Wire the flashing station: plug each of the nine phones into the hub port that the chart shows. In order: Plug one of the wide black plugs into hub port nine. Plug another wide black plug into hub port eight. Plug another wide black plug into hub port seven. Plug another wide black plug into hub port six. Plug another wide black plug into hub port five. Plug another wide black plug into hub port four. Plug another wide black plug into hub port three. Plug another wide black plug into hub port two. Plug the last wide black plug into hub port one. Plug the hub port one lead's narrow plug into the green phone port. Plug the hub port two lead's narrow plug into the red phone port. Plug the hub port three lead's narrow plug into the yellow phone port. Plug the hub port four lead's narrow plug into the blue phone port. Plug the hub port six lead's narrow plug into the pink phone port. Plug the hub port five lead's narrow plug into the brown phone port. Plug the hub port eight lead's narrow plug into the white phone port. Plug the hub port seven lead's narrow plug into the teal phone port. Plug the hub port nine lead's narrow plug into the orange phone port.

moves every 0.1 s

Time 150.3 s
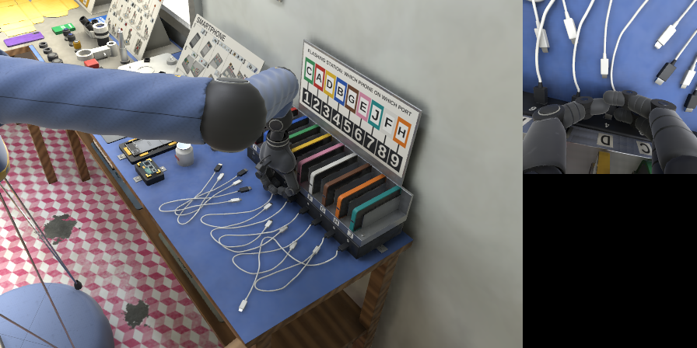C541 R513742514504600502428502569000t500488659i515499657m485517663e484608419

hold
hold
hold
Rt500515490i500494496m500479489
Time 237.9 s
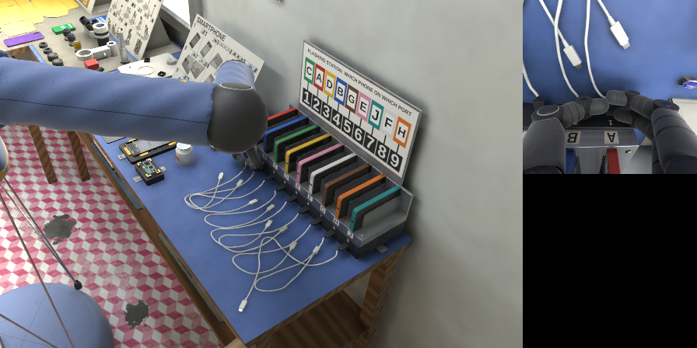C541 R490741547517596524437491578001t500487658i515503658m485517663e486616428

R499499501t500512492i500494496m500484491
R498499501497500498500t500504497i500504499m500493495
R498499502494500496500t500495500i500513501m500500497
Rt500493500i500515501m500503497
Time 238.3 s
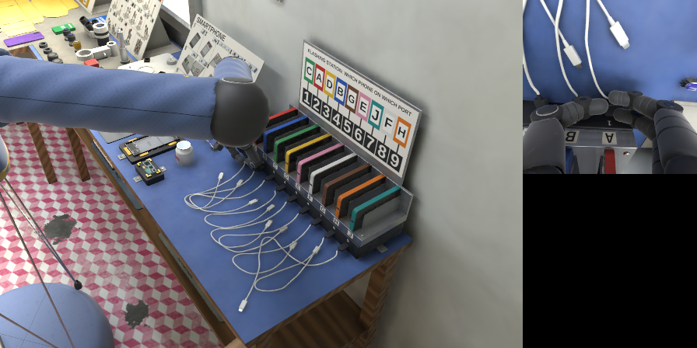C541 R490742548520596520437497578005t500485658i515509658m485517661e486615432

R499498502498500498500t500492501i500515502
Rt500496501i500509502
Rt500499500i500502501
R498497499
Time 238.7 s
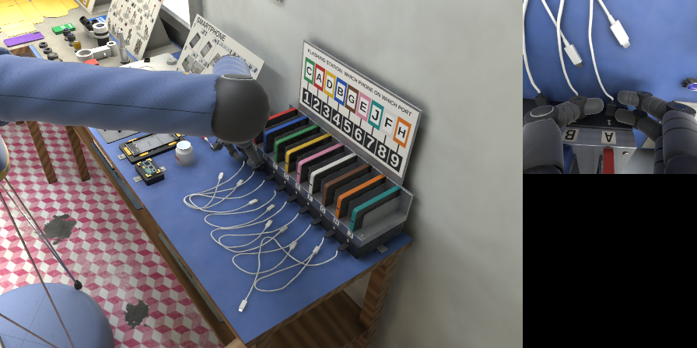C541 R490741548521596519437498578018t500479659i515520660m485519660e486615433

R494489497499498500500m500500501
R490482494498495501500
R487485491497489502500
R486493489496484502500e499492493
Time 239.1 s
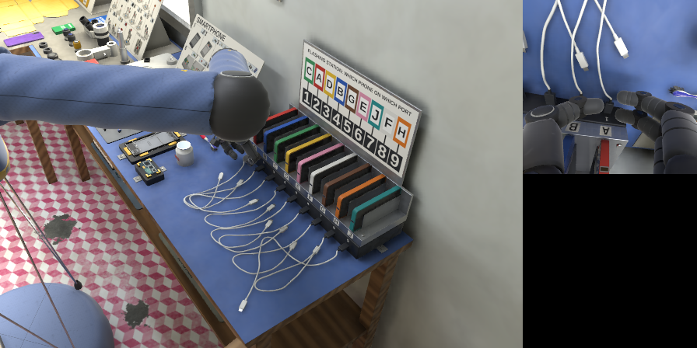C541 R486736545517597518429499570017t500479658i515519660m485519660e486612431

R485498489495482503500
R486498489495482503500
R486498489495482503500
R486499489495482503500
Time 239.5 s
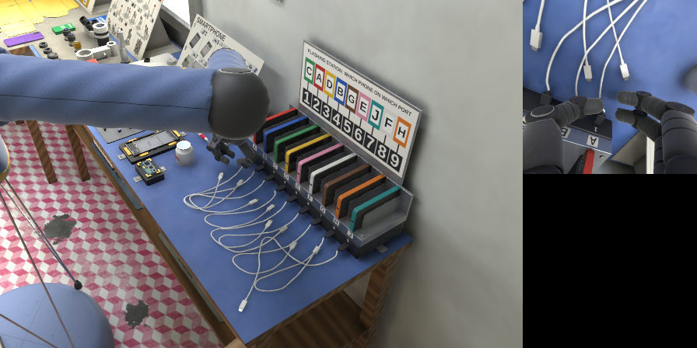C541 R480736540509598515413500549017t500479658i515519660m485519660e486609429

R486499490494482503500
R487499490494482502500e501494506
R487499491495482502500e500493506
R486499491495483503500
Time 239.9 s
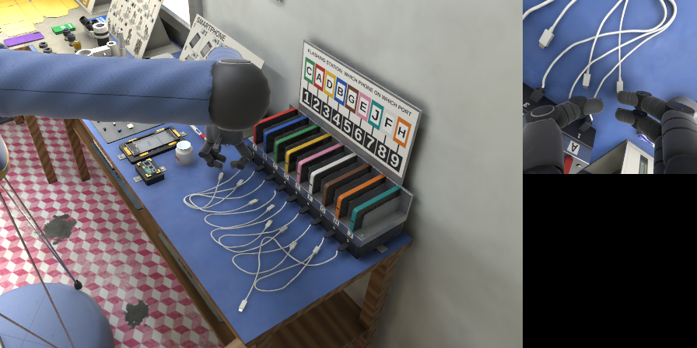C541 R475737535503600509403500524017t500479658i515519660m485519660e486606430

R483502487496487502500
R482501487497491501500
R486503490498495500500
hold
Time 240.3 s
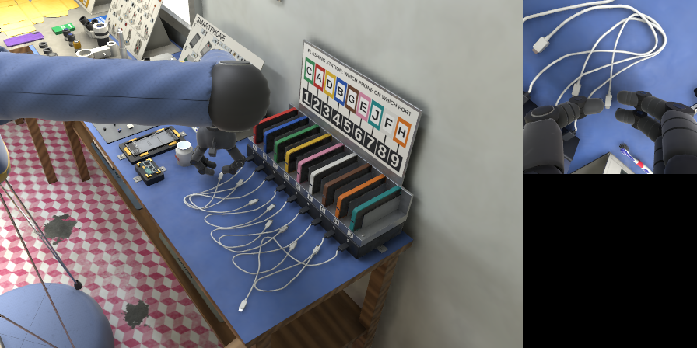C541 R470738531501600506401500513017t500479658i515519660m485519660e486606430

hold
hold
R500508501498493502500
R501516502497486503500
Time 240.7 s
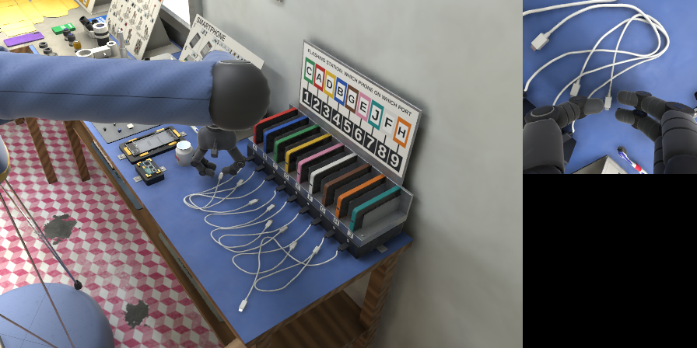C541 R470741531499600504400498506017t500479658i515519660m485519660e486607431

R502518502498485502500
R501514501500489501500
R499508500500494500500
R499504500
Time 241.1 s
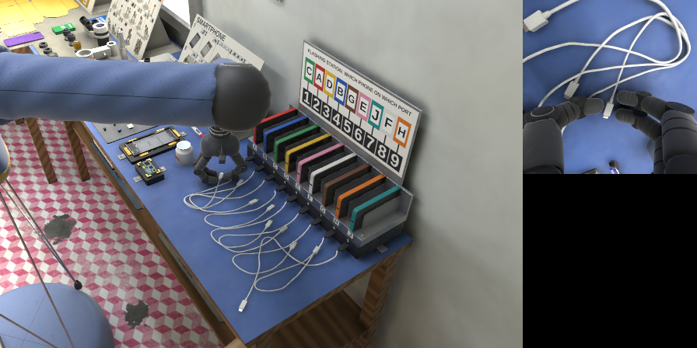C541 R470746531497600502400497492017t500479658i515519660m485519660e486610435

hold
hold
R498499500
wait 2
Rt500500501
Rt500504501i500495500m500495500
R499499500
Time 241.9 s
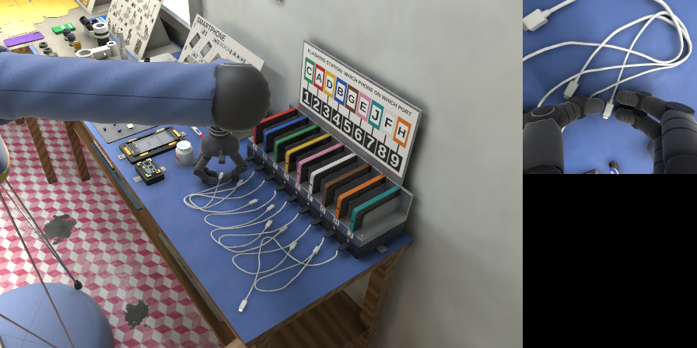C541 R470746531497600502400497493016t500480659i515519660m485519661e486610435

Rt500504500i500495500m500494500
Rt500504500i500495500m500494500
Ri500495500m500494500
Rt500503500i500495500m500494500
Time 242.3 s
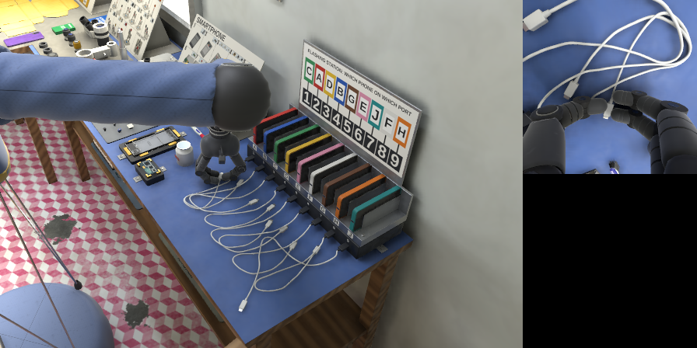C541 R470746531497600502400497493005t500485659i515513661m485512661e486610435

Rt500498500i500494500m500500499
Ri500494499
Ri500493499
Ri500494499
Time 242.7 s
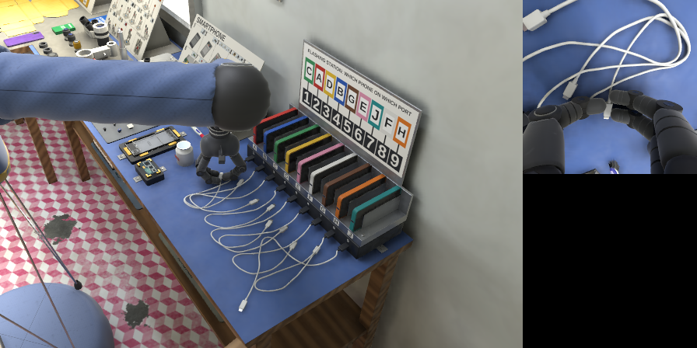C541 R470746531497600502400497493004t500483659i515508661m485512660e486610435

Rt500503499i500499499m500498499
Rt500505498i500499498m500496498
Ri500499498
hold
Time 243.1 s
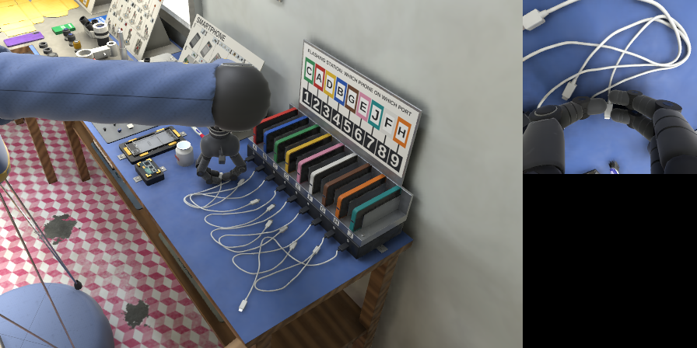C541 R470746531497600502400497493003t500484658i515507660m485512660e486610435

hold
hold
R499489500
R499480500
R499476500e500486494
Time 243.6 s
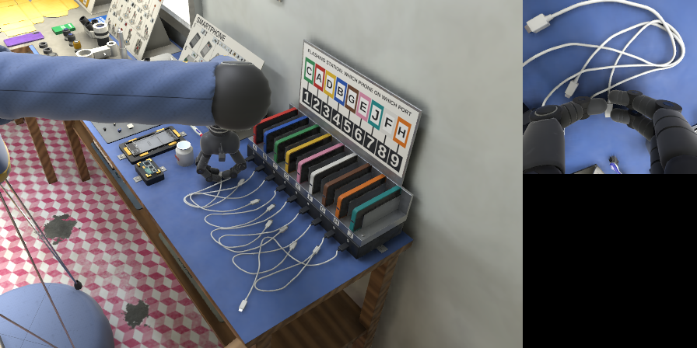C541 R471743531497600502400497493003t500484658i515507660m485512660e486608434

R498479501
R498487501
Rt500505498i500496498m500495498
R500498500
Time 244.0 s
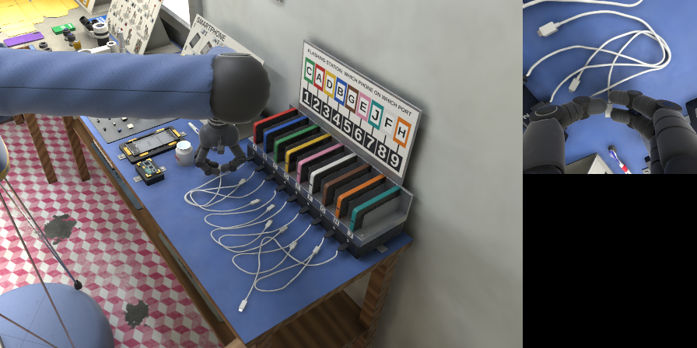C541 R470738531497600502400497493002t500484658i515507660m485512660e486605433

Rt500506497i500495497
Rm500494497
Rt500507497i500494497m500493497
Rt500507496
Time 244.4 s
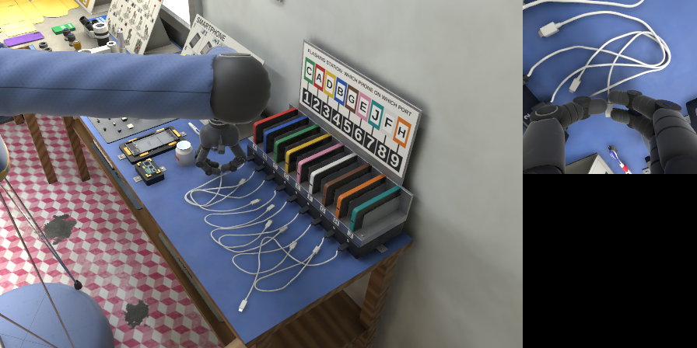C541 R470737531497600502400497493002t500485659i515507660m485512660e486605433

Rt500508496
Rt500509495i500493496m500491496
hold
hold
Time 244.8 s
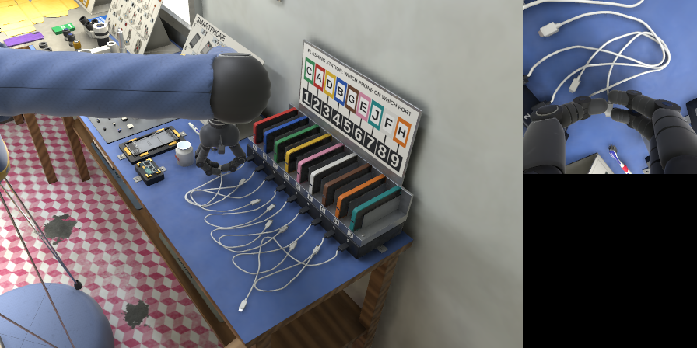C541 R470738531497600502400497493001t500485659i515506660m485512661e486605433

R501488499500501500500t500509495i500493496
R505472497500503500500
R511458495501506501500
R515452493501508501500e496479478
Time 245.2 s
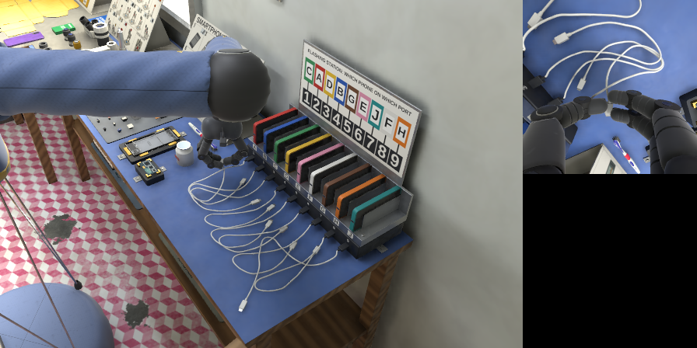C541 R473728530496600503400496497001t500485659i515506661m485512661e486600429

R519460492501515502500e495482478
R520474492502523503500
R520490491504529504500
R522494491505531503500
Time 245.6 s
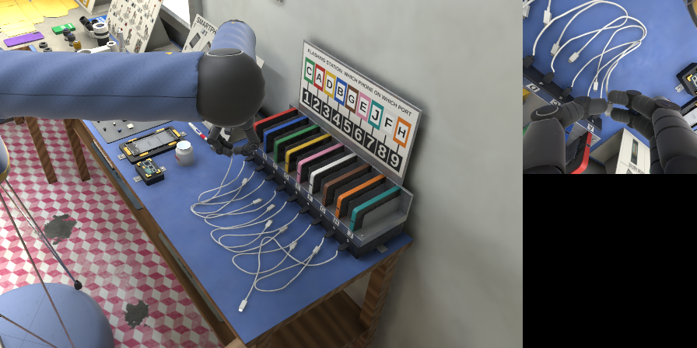C541 R482716527494599509404492527001t500485659i515506661m485512661e484596417

R524498489504532503500
R524498489504532503500e494509471
R523498491505532503500e493509471
R522499492505532503500e493510474
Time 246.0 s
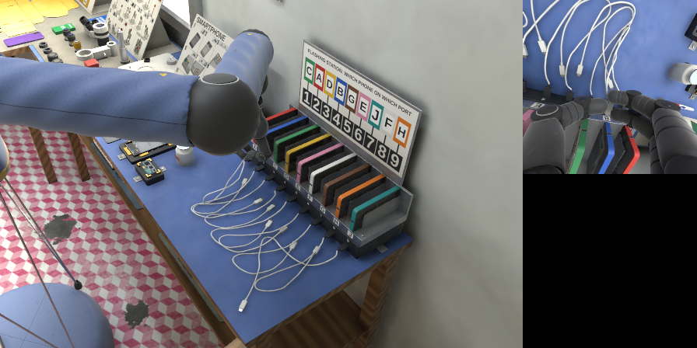C541 R492716523496598517427485567001t500485659i515506661m485512661e481600406

R521504496504524502500e496510484
R521505503502512501500e500507499
R514505506
R504503503
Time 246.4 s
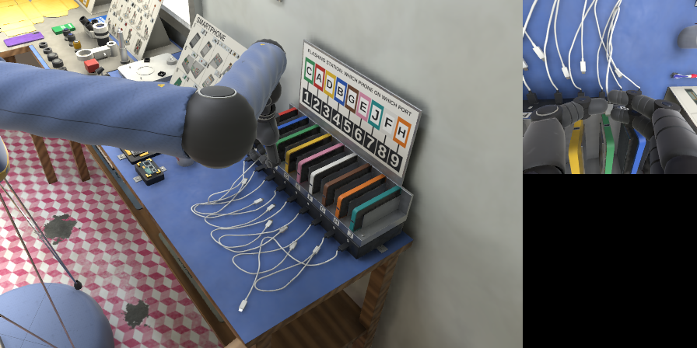C541 R500718523497598521444481581001t500485659i515506661m485512661e481603404

hold
hold
hold
hold
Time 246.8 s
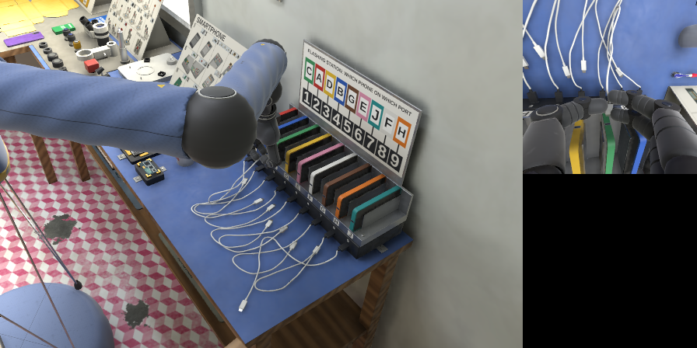C541 R501718523497598522444481580001t500485659i515506661m485512661e481603403

R499499501
R499499502
hold
hold
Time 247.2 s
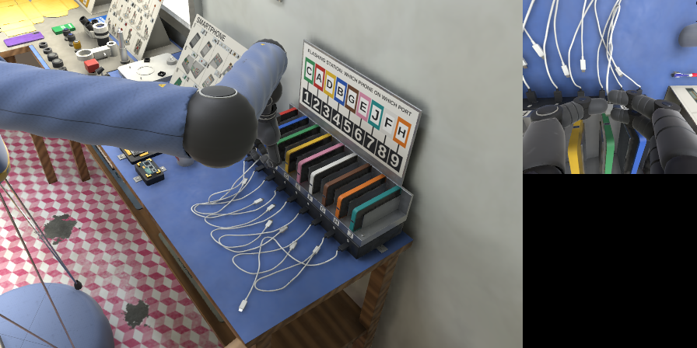C541 R501718524497598521444481580001t500485659i515506661m485512661e481603404

hold
R502497502501500493500
R506497504502500488500
R506497504502500490500
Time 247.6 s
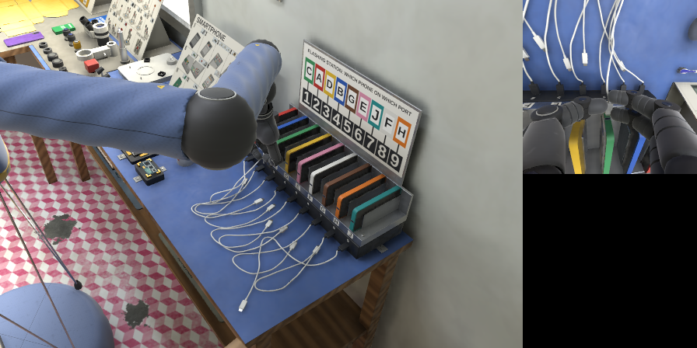C541 R503718525507597523442485580001t500485659i515506661m485512661e480603403

R504499503
R502500503
R501500502
R500499501
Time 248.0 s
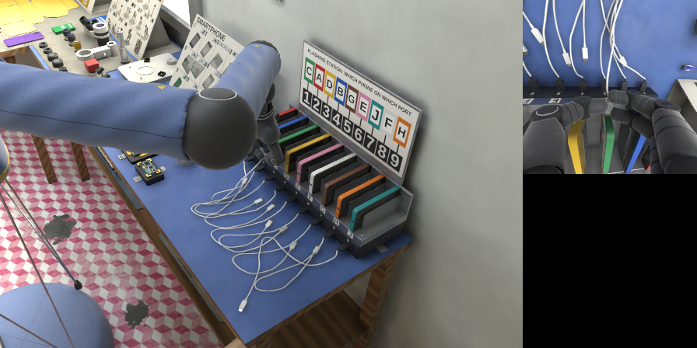C541 R504719526509597524442486580001t500485659i515506661m485512661e480603403

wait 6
R499499500
R500500501
R500500501
hold
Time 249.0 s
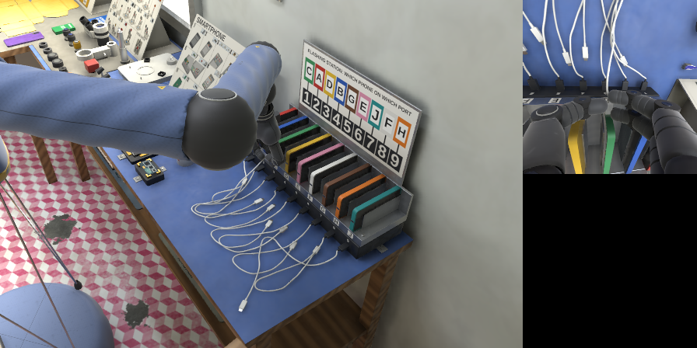C541 R505719526509597524442486580001t500485659i515506661m485512661e481604403

hold
R499499501
R500500502
hold
hold
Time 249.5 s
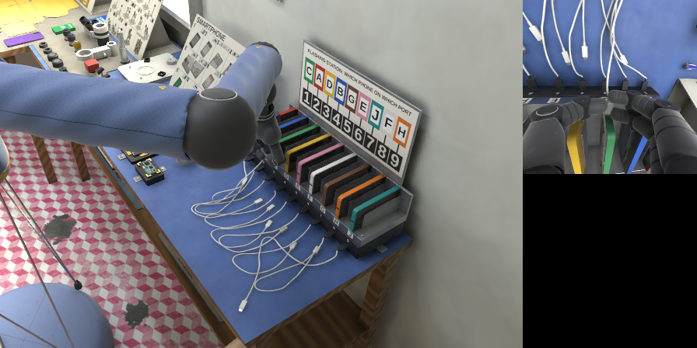C541 R505719526509597524442486580001t500485659i515506661m485512661e481604404

hold
R498498499
R497498499
R497497499
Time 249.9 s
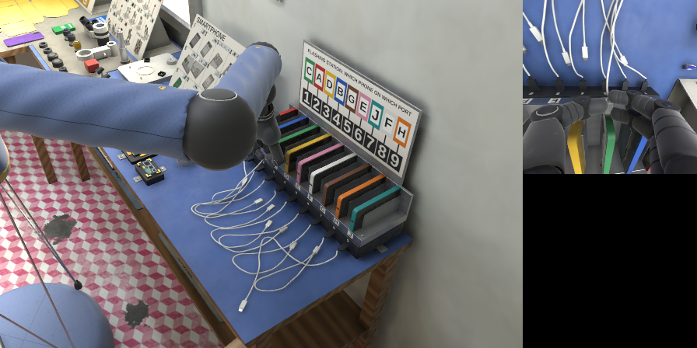C541 R505719526509597524442486580001t500485659i515506661m485512661e481604403

hold
R500497501
R501499502
hold
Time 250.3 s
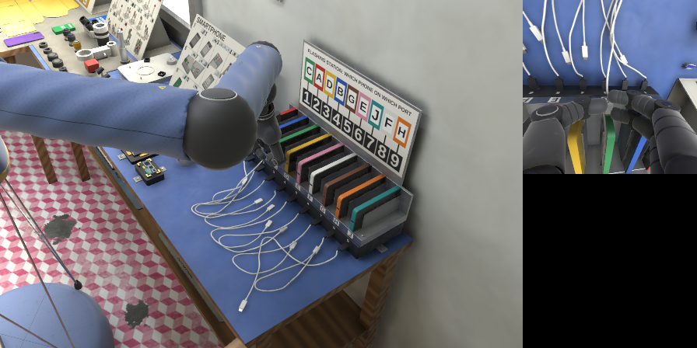C541 R505719526509597524442486580001t500485659i515506661m485512661e481604404

hold
hold
Rt500512493i500491494m500488493
R499498501i500490494
R500498501t500513493
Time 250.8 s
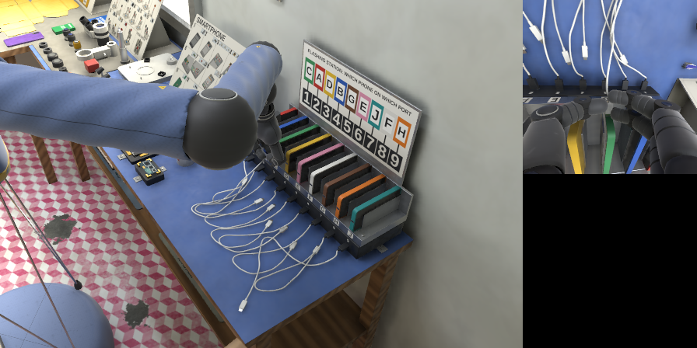C541 R505719526509597524442486580001t500485659i515506660m485512661e481604404

hold
R500498501m500487493
Ri500490494
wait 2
R500498501501500499500t500513492i500489493m500486492
R500499501502500497500t500514492
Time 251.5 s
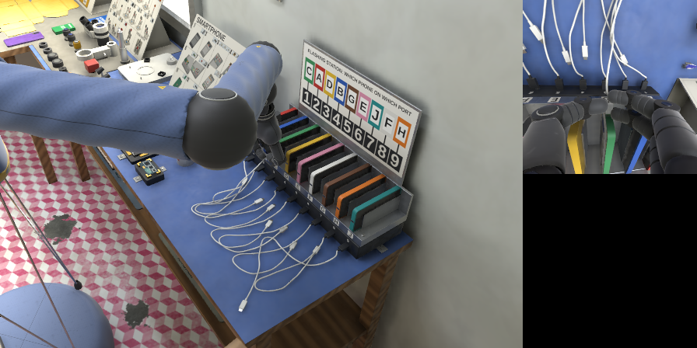C541 R506719526509597524442486580001t500486659i515506661m485512662e481604404

R500499501502499496500
R501499501502499496500
R501499502
R501498503
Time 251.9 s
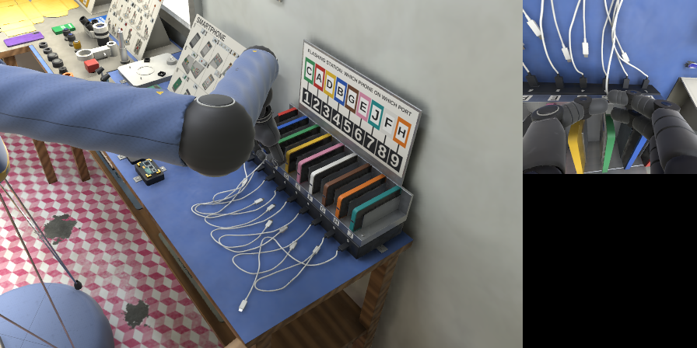C541 R506719526513596526440486579001t500486659i515506661m485513662e480605401

hold
R501498502
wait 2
R501498502t500515491i500488493m500485492
R502498503i500488492m500485491
R503498503
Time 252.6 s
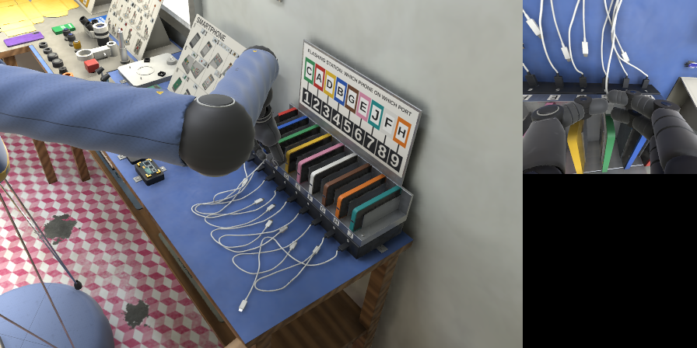C541 R506719526513595527440486579000t500486659i515506661m485513662e480605401

R503498503m500484491
R504498504
R504498504
R504498504e501498503
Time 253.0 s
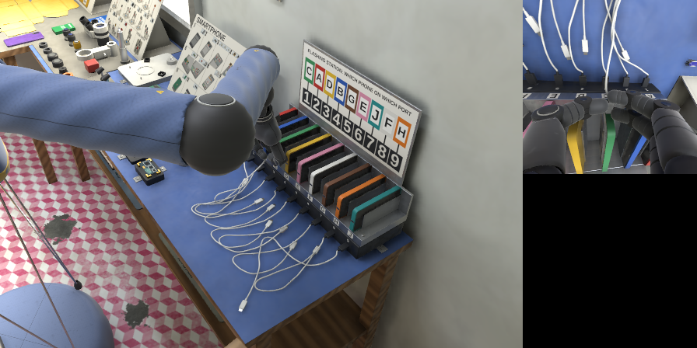C541 R507719527513595527440486579000t500486659i515505661m485513662e480605402

R503498503e501497503
R503498503
hold
hold
R501498502
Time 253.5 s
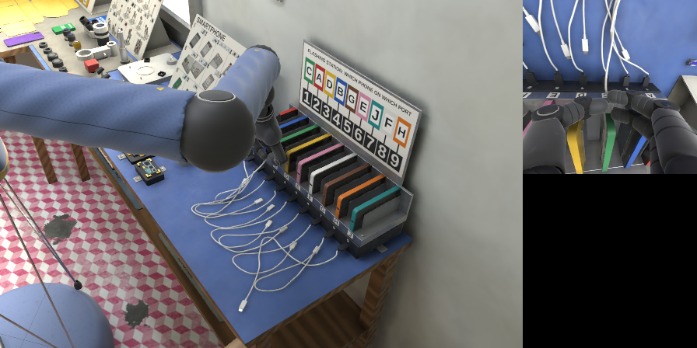C541 R507719527513595527440486579000t500486659i515505661m485513662e480604403

R499498501t500510493i500494495m500489493
Rt500502497i500504498m500498496
Rt500496500i500511499m500504498
Rt500495500i500510499m500505498
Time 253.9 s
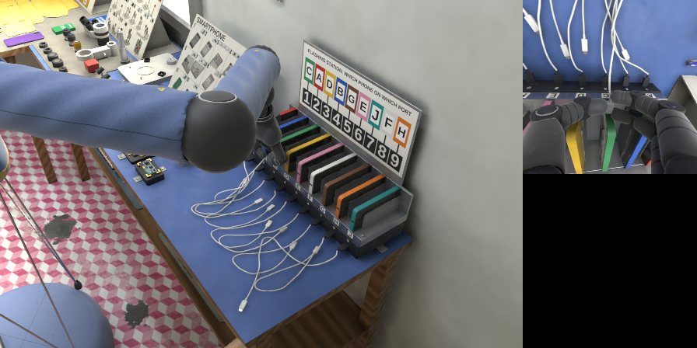C541 R507720527513595527440486579006t500485658i515512659m485514660e480604402

Rt500495501i500509500m500505499
Ri500504500m500503500
Rt500499500m500501500
R498496499t500499500m500501500
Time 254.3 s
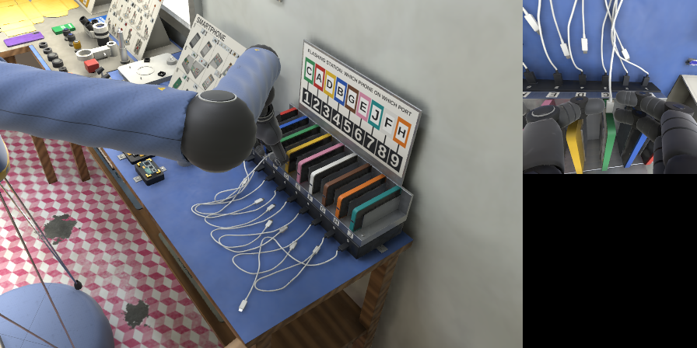C541 R507719527513595527440486579014t500481658i515518659m485518660e480604402

R493488496t500499500
R487480493500499500500
R479484495498496500500
R474493499496493500500
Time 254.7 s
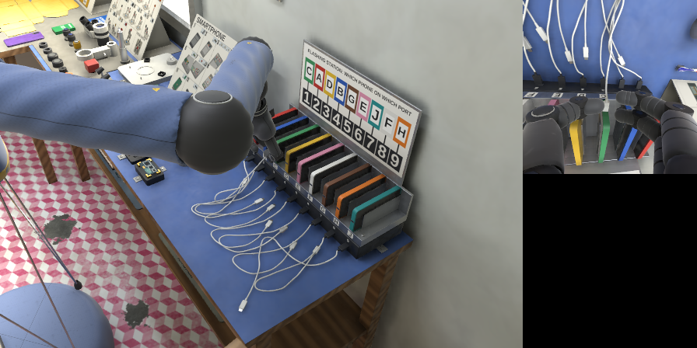C541 R501714525513596526437487577015t500480658i515518659m485518660e479602399

R474502508493489500500
R477506515491486501500e510493533
R479507519491485501500
R479507518491485501500
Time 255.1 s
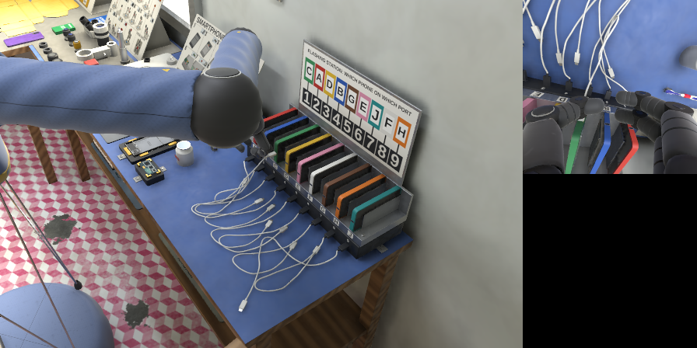C541 R492717530508598517424495564015t500480658i515518659m485519660e482600411

R479508515491485501500
R479512513492484501500
R479518510493484501500
R479525506495485502500
